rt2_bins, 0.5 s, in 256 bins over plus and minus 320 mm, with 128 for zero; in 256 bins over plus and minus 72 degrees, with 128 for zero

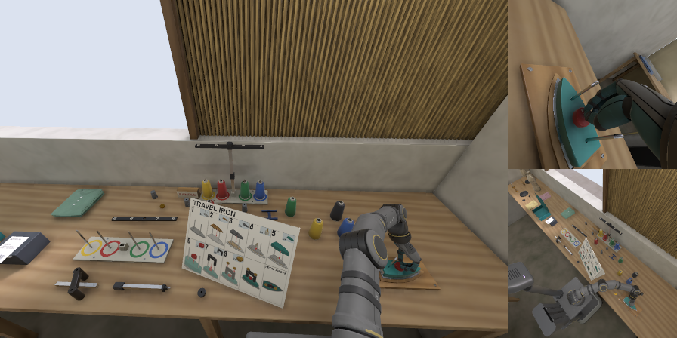R 423 -385 854, 0 0 -100, -85 -53 0, 0, tips 13 39 101, 18 46 103, 4 47 103. Base. Camera 27 162 1574, 80 3 -59, 4 -100 0

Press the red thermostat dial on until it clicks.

0 128 128 126 128 128 128 230 126 116 134 129 135 132 128 132 130 128 128 128
